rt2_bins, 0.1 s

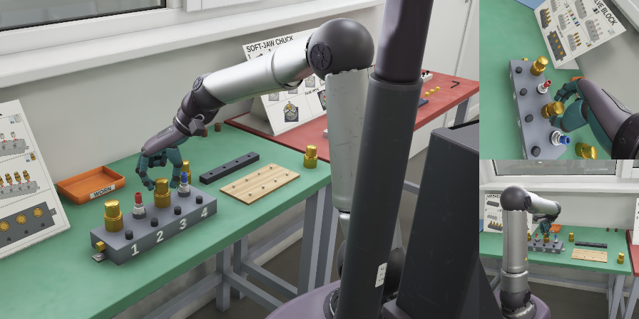R 525 180 98, 0 -1 -100, 47 88 -1, 32, tips 15 23 125, 24 71 125, 6 71 126, -10 40 66, -22 39 60. Base. Camera -397 541 644, 77 -47 -44, -51 -86 2

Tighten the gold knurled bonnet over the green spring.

0 128 128 127 127 128 170 169 128 128 128 128 128 128 128 128 128 128 128 128 128 128 128 128 128 128
